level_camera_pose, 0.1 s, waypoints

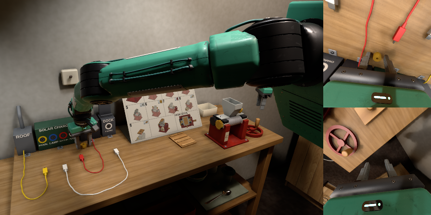R 581 491 1199, 0 100 1, 2 -1 100, 46. L -332 574 876, -10 99 13, -78 1 -63, 41. Base. Camera 1447, 1 40 92, 100 -3 0
R645623550500600501502499600046 L417644469490599513422501437041 B500500500

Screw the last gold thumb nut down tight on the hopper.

R645623550500600501501499600046 L417643469490599513422501437012
